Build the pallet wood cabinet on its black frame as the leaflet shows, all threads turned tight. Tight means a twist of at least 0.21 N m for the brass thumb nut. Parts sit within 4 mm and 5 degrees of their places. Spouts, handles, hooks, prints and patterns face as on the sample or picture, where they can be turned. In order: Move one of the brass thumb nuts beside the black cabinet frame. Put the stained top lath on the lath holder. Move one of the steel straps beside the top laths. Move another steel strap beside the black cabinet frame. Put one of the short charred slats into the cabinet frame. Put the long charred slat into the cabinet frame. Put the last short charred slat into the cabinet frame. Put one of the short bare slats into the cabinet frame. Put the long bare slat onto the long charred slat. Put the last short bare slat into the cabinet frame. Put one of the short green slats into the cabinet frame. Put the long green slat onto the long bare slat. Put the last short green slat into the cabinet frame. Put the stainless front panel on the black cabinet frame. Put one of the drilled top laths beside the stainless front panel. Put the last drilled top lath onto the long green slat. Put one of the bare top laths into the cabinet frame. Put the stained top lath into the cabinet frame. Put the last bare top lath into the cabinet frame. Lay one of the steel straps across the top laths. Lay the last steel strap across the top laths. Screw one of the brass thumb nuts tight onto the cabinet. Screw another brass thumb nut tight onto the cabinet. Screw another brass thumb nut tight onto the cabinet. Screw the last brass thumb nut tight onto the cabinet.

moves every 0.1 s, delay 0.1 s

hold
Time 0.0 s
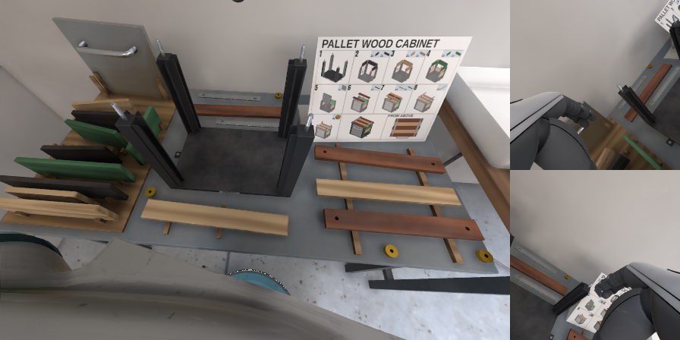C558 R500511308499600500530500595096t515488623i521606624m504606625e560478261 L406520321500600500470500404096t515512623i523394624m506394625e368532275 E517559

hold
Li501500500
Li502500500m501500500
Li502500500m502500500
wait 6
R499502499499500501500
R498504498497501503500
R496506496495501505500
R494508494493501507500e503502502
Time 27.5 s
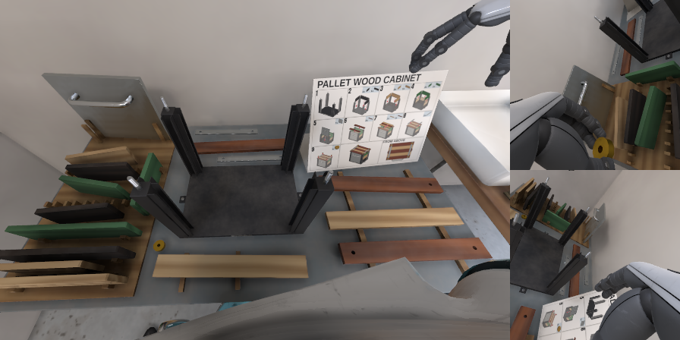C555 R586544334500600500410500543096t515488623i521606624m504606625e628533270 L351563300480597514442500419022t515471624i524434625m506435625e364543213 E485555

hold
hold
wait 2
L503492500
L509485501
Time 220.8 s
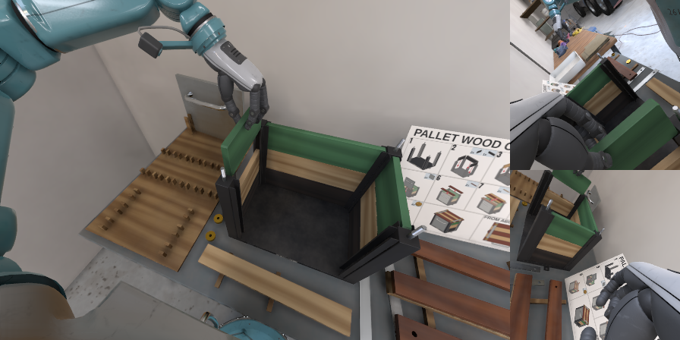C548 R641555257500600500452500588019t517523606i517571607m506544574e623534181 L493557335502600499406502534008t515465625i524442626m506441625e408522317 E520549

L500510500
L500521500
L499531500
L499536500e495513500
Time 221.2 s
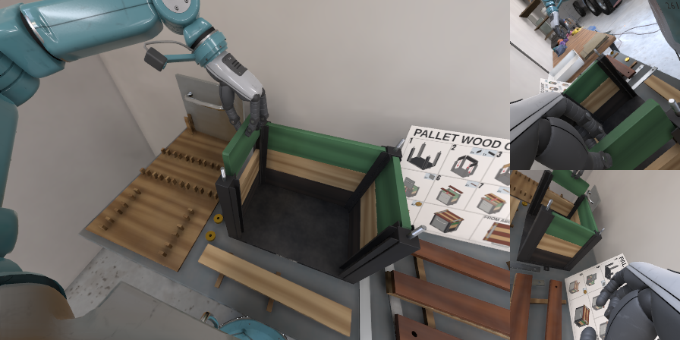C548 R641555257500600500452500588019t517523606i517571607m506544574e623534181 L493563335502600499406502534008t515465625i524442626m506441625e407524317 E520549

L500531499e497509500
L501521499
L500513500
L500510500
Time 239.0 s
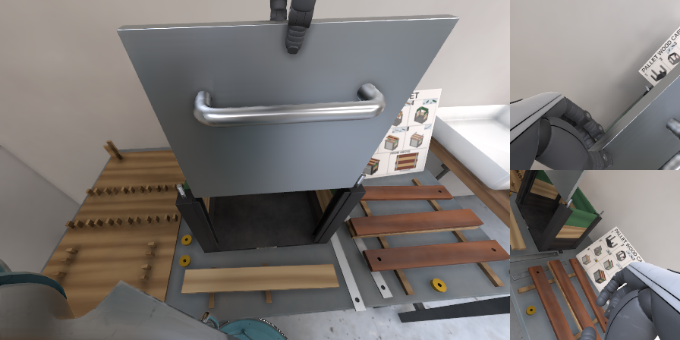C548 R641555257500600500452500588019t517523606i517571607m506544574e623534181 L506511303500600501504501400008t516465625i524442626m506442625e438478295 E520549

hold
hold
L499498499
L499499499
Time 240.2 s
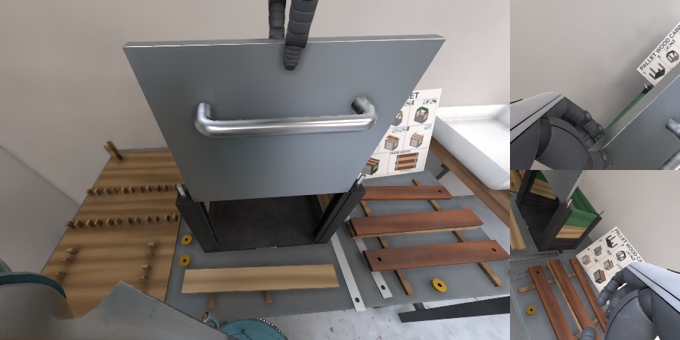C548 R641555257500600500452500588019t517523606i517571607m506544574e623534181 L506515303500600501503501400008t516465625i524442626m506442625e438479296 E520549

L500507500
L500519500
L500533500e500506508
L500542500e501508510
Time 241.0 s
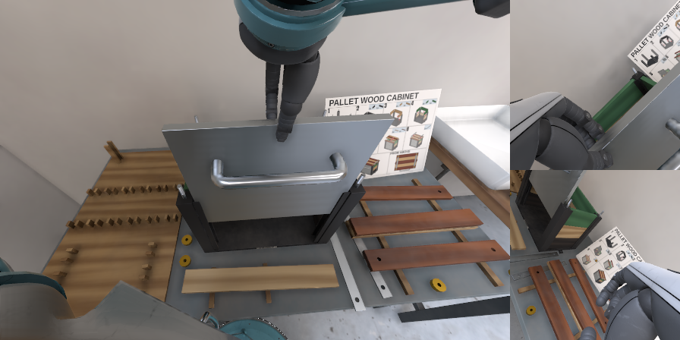C548 R641555257500600500452500588019t517523606i517571607m506544574e623534181 L506540303500600501503501400008t516465625i524442626m506442625e440484303 E520549

L500547499e515514512
L500546500e515515512
L500543499e517516511
L500539499e518517510
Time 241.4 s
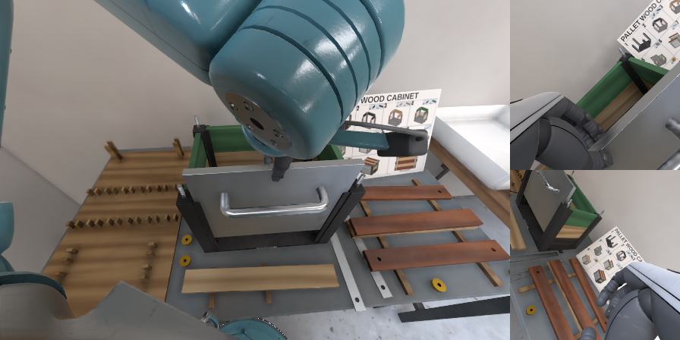C548 R641555257500600500452500588019t517523606i517571607m506544574e623534181 L506561303500600501503501400008t516465625i524442626m506442625e446490309 E520549

L500529499e514513507
L499518499e509509504
L500509499e506506502
L500506499e504503501
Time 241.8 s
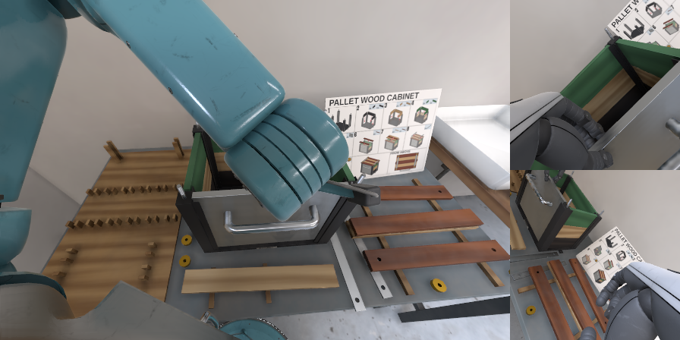C548 R641555257500600500452500588019t517523606i517571607m506544574e623534181 L506575303500600501503501400008t516465625i524441626m506442625e452496312 E520549

L500502500e501501500
hold
hold
hold
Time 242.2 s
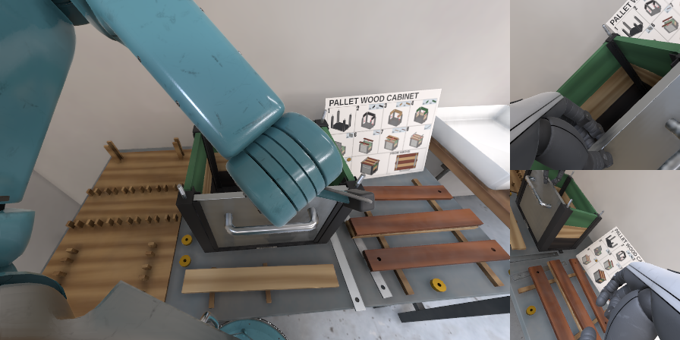C548 R641555257500600500452500588019t517523606i517571607m506544574e623534181 L506577303500600501503501400008t516465625i524441626m506442625e453497313 E520549

L500500499t502487496i499507498m500506498
Lt499500500i500501500m500501500
Lt500501500i500499500m500499500
Lt500501500i500499500m500498500
Lt500501499i499498499m500498499
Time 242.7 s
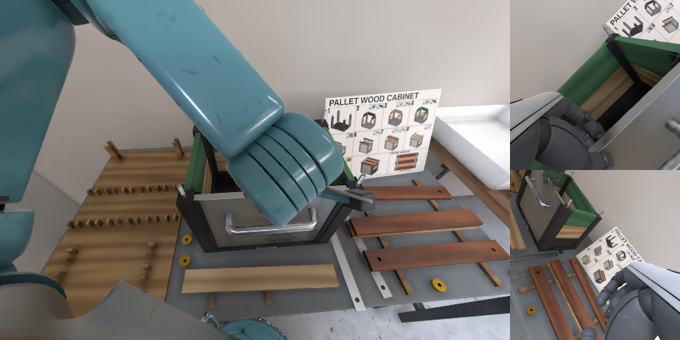C548 R641555257500600500452500588019t517523606i517571607m506544574e623534181 L506577303500600501503501400011t516467625i524440627m506440625e453497313 E520549

Lt500502499i499498499m500498499
Lt500506500i500493499m500493500
Lt499505500i500495499
Lt499503500i500497500m500497501
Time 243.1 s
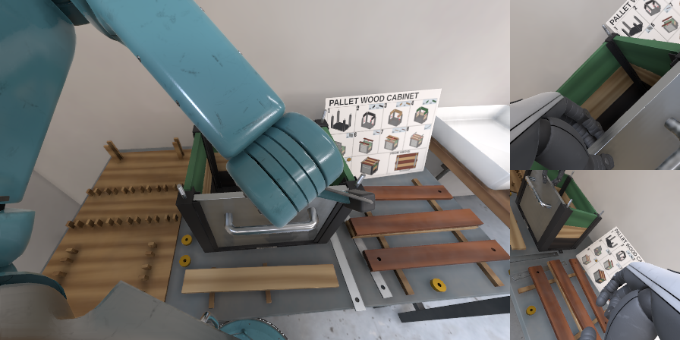C548 R641555257500600500452500588019t517523606i517571607m506544574e623534181 L506577303500600501503501400018t516469624i524436626m506437624e453497313 E520549

Li500501500m500501500
Rt501498504i500504506m500500504 Lm500502500
Rt501489513i501515515m499502521
Rt502477517i504526516m499523542
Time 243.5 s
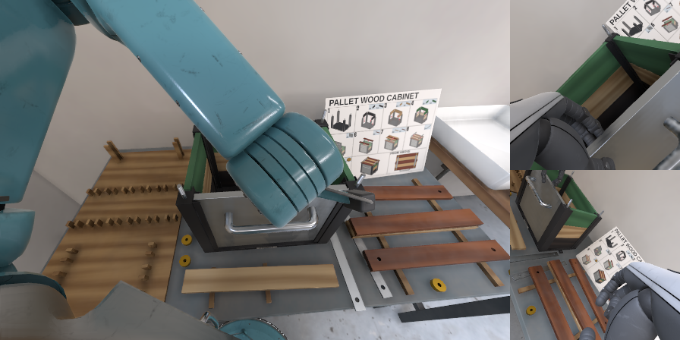C548 R641555257500600500452500588022t517521609i517574612m506543577e623534181 L506577303500600501503501400022t515472624i524435625m506434625e453497313 E520549

Rt498470512i506527509m500555544
Rt499477504i505515502m501553527
Rt498489499i504505500m501536508
Rt499496499i502503500m501517500
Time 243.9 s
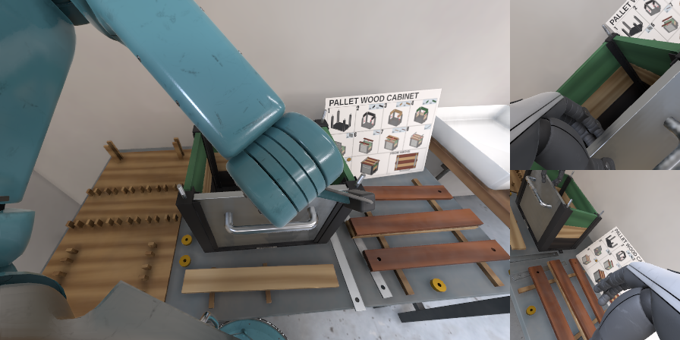C548 R641555257500600500452500588093t517490624i522603625m506595626e623534181 L506577303500600501503501400022t515472624i524435625m506435625e453497313 E520549

hold
hold
R500491500t499502501i500497501m500498500 L500491500
R499483501t500508501i500492500m500492499 L499482502
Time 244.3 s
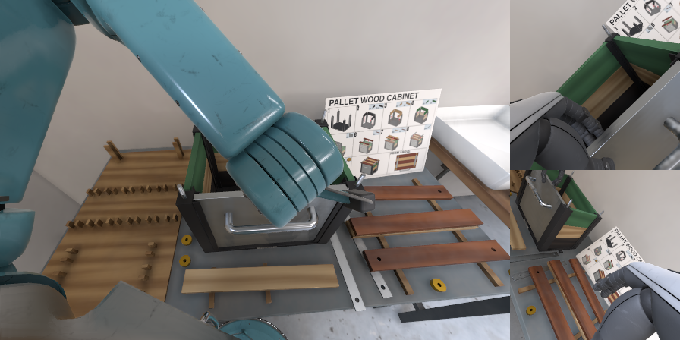C548 R641555257500600500452500588096t516488623i524604625m506606626e623534181 L506577303500600501503501400022t515472624i524435625m506435625e453497313 E520549

R496480507500501501500t500512501i500488500m500489499 L496476510500502500500
R492483514499502502500t500513501i500490500m500489500 L493474519500505500500
R488491522498504503500i500496499m500488500 L489474532500508500500
R486502527498505503500i500495500m500495500 L486477542500511500500e448506501
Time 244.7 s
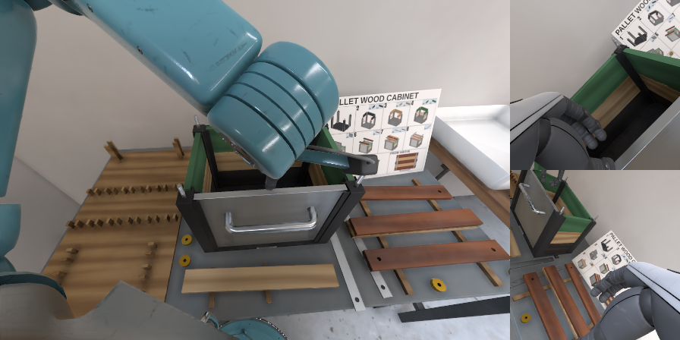C548 R639547261498600499454499589075t515502627i524592626m506593625e625535187 L504566308500600501498501400022t515472624i524435625m506435625e444494312 E520549

R485518529498506504500t500503498i500495500m500495500 L483480548500513500500e447512500
R485532529498507505500t500497499i500497500 L483482549501513500500e451515499
R486542526498507505500t500505500i500494500m500493500 L483483549501513500500
R488548522498507504500t500503500i500499500m500499500 L483483549500513500500
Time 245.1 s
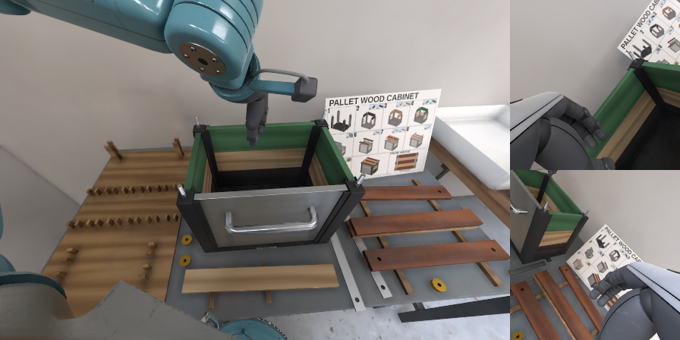C548 R632557273491600496462500593068t515504624i524587625m506587625e627537192 L498558329500600500480501402022t515472624i524435625m506435625e422499313 E520549

R490551517499507504500t500507500i500497500m500498500 L482483548500512500500
R492552514499507504500t500501500i500502500m500502500 L482482546501511500500
R493553512499507504500t500499500 L481482541501510500500
R493554511500507504500m500502500 L477484536501510501500e485507495
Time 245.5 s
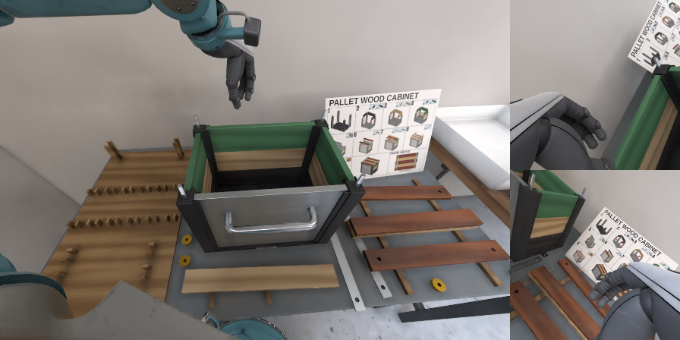C548 R628579281484599495472501596061t515509625i524585625m506585625e627540192 L490550349501600500463500407022t515472624i524435625m506435625e410506312 E520549

R494553511500508503500 L469487533501511501500e481509493
R495553512500508503500 L461488532501513500500e478512492
R495553513500508502500 L456490531500514500500
R495553513500508502500 L455492529500514500500
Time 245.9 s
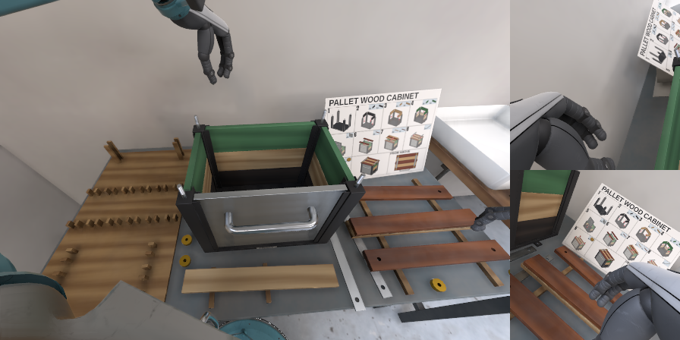C548 R625602286479598497484500599064t515508625i524586625m506586625e627545195 L476544364501600500448500415022t515472624i524435625m506435625e401511309 E520549

R496551511500506502500 L454493528500514501500
R497548508500505501500 L453493526501515501500
R498538505500504500500e499513512 L452494524501515500500
R498527502 L450496520500515500500
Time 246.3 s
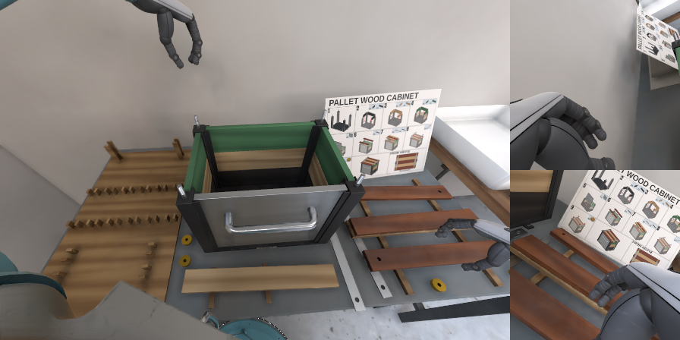C548 R623624290476597498493500600064t515508625i524586625m506586625e627553200 L456541376501600500431500428022t515472624i524435625m506435625e396517308 E520549

R500514502 L449497514500516501500e499503499
R500505500500500500500 L449499506501516501500e498501500
R500500500 L452501494501514501500e491503494
L457505483500513501500
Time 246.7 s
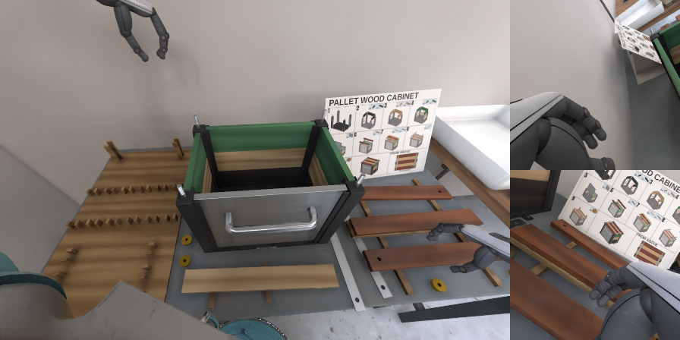C548 R623629291476597498493500600064t515508625i524586625m506586625e626555203 L434540381501600500416501446022t515472624i524435625m506435625e394519308 E520549

L463507471500511501500
L469509462500509501500
L473511455500507501500
L477513454500506500500
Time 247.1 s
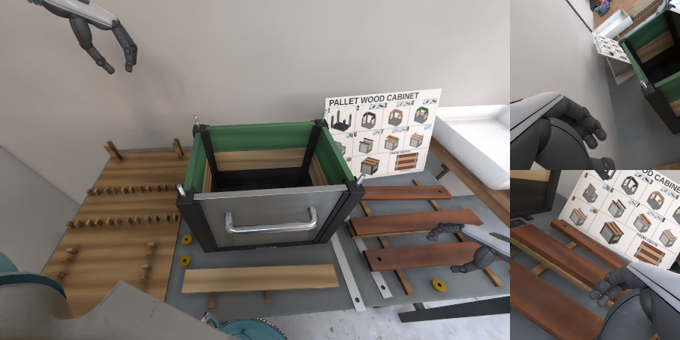C548 R623629291476597498493500600064t515508625i524586625m506586625e626555203 L419543367500600501409500459022t515472624i524435625m506435625e384524300 E520549

L480516456499506500500
L482519460499505500500
L487520471499503500500
L493518483499502500500
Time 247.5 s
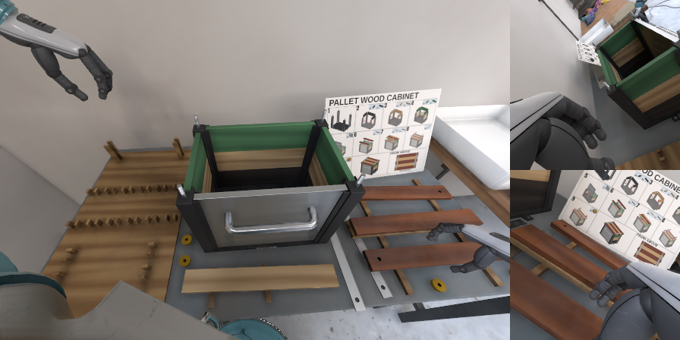C548 R623629291476597498493500600064t515508625i524586625m506586625e626555203 L410551349500600501406500466022t515472624i524435625m506435625e373534285 E520549

L497511493
L499505498
hold
hold
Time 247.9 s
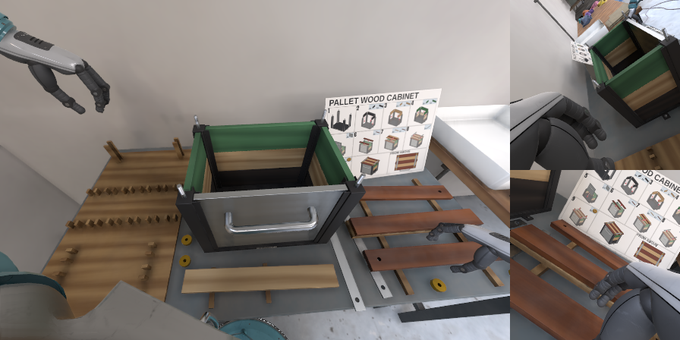C548 R623629291476597498493500600064t515508625i524586625m506586625e626555203 L408555346500600500405500468022t515472624i524435625m506435625e371538280 E520549

hold
R500505500
R501510500
R501512500
R501512500
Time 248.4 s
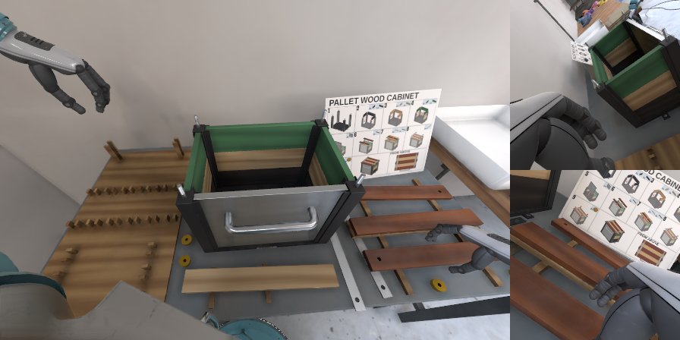C548 R623631291476597498493500600064t515508625i524586625m506586625e626556203 L409555346500600500405500468022t515472624i524435625m506435625e371538280 E520549

R500510499
R500508500
R500505500
hold
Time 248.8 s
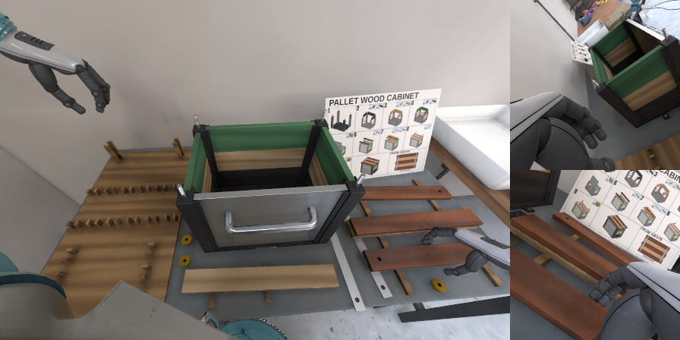C548 R624635291476597498493500600064t515508625i524586625m506586625e626558204 L409555346500600500405500467022t515472624i524435625m506435625e371538280 E520549

hold
hold
Rt500504500i500495500m500495500
hold
Rt500504500i500495500m500495500
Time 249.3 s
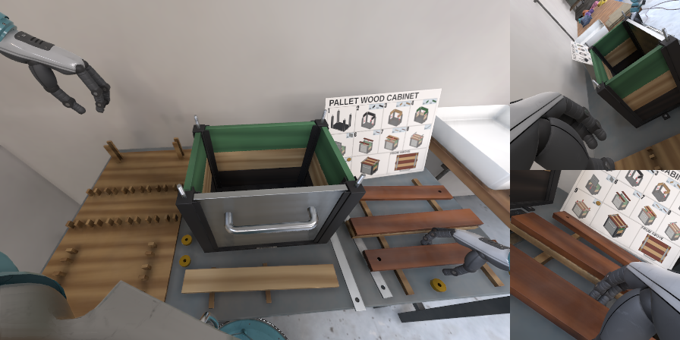C548 R624636290476597498493500600059t515509625i524583625m506584625e626559204 L409555346500600500405500468022t515472624i524435625m506435625e371538280 E520549

Rt500504500i500495500m500495500
Rt500504500i500495500m500495500
Rt500504500i500495500m500495500
Rt500499500i501500500m500499500
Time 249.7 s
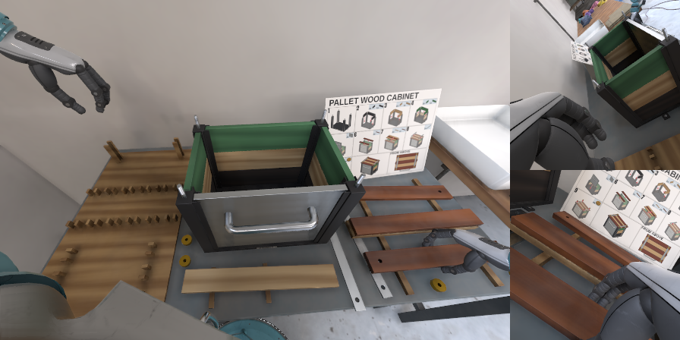C548 R624636290476597498493500600050t515513625i524578625m506578625e626559204 L409555346500600500405500467022t515472624i524435625m506435625e371538280 E520549

Rt500506499i500498500m500498499
Rt500513499i499495500m500496499
Rt501517498i499493499m500493498
R500496500t501515498i499493499
R500489500t501516497i499490498m500490498
R496481501m500491498
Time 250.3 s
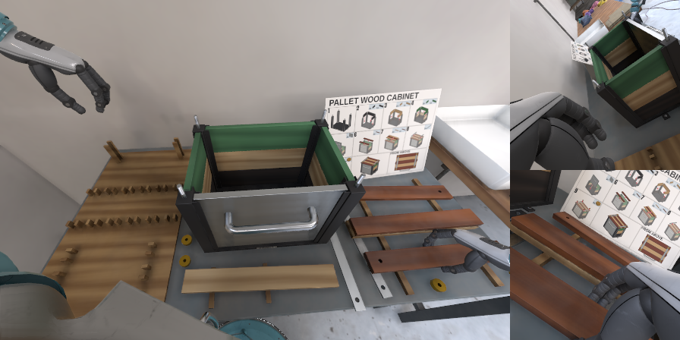C548 R623635290476597498493500600047t515515624i523577625m506577625e626558204 L408555346500600500405500467022t515472624i524435625m506435625e371538280 E520549

R490475501
R482468500i500492499
R474462499
R469459499 L500500500
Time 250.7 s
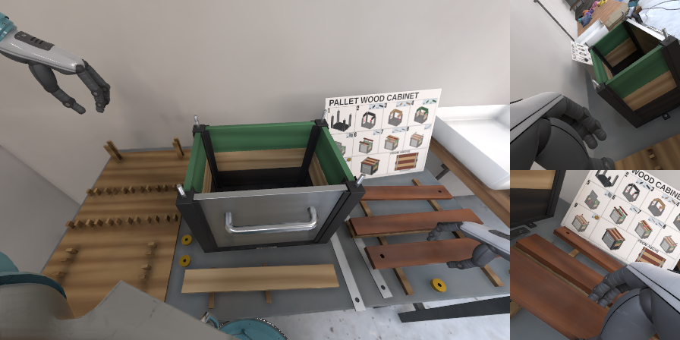C548 R618623290476597498493500600047t515515624i524576625m507577625e627553201 L408555346500600500405500467022t515472624i524435625m506435625e371538280 E520549

R467458499
R467458499
R467459499
R466459499
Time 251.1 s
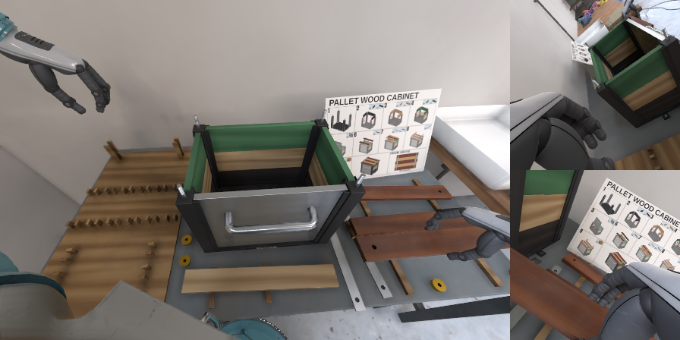C548 R604605290477597498494500600047t515515624i524576625m507577625e627547197 L409555346500600500405500467022t515472624i524435625m506435625e371538280 E520549

R465459500
R465460500
R465461501
R464461502e502495520
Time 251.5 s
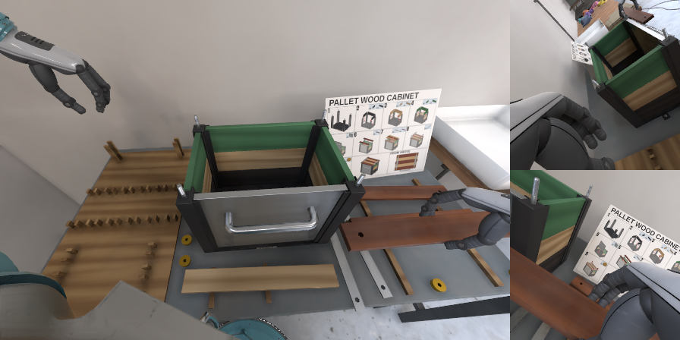C548 R589587290477597498494500600047t515515624i524576625m507577625e628545198 L409555346500600500405500468022t515472624i524435625m506435625e371538280 E520549

R463462502
R462463503
R461464505
R460466507
